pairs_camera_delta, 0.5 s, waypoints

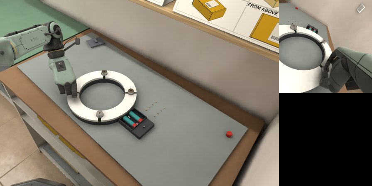R -290 -2 957, -4 69 72, 41 67 -62, 9, tips 22 36 128, 24 74 130, 8 54 76, -14 51 68. Base. Camera 1510, 5 -69 -72

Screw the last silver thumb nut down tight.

position x=-1 y=-1 z=+1 rotation rx=-1.4 ry=+23.1 rz=+24.8 grip=-9 thumb thumb_x=+1 thumb_y=+9 thumb_z=-4 index index_x=+2 index_y=-10 index_z=-5 middle middle_x=+0 middle_y=+0 middle_z=+0 ring ring_x=+0 ring_y=-1 ring_z=+0
